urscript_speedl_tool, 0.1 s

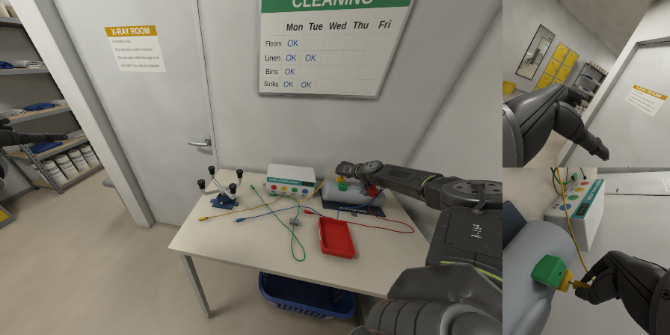R 433 461 648, 43 63 65, -83 0 55, 3, tips 14 28 105, 13 49 106, 6 38 52, -9 36 47, -18 35 43. L -401 110 293, 2 18 98, 97 23 -6, 81, tips 13 10 103, 18 -89 104, 3 -89 105, -11 -90 102, -24 -88 86. Base. Head -28 33. Camera 604, 0 55 84, 100 0 0

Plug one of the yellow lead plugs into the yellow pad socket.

speedl(in_tool([0.010, -0.001, 0.002, 0.00, 0.00, 0.00]), a=5) # right
rq_move(255) # right
set_thumb([0.000, 0.000, 0.000]) # right
set_index([0.000, 0.000, 0.000]) # right
set_middle([0.000, 0.000, 0.000]) # right
set_ring([0.000, 0.000, 0.000]) # right
set_little([0.000, 0.000, 0.000]) # right
speedl(in_tool([0.000, 0.000, 0.000, 0.00, 0.00, 0.00]), a=5) # left
rq_move(0) # left
set_thumb([0.000, 0.000, 0.000]) # left
set_index([0.000, 0.000, 0.000]) # left
set_middle([0.000, 0.000, 0.000]) # left
set_ring([0.000, 0.000, 0.000]) # left
set_little([0.000, 0.000, 0.000]) # left
set_base([0.000, 0.000, 0.00])
set_head([0.00, 0.00])
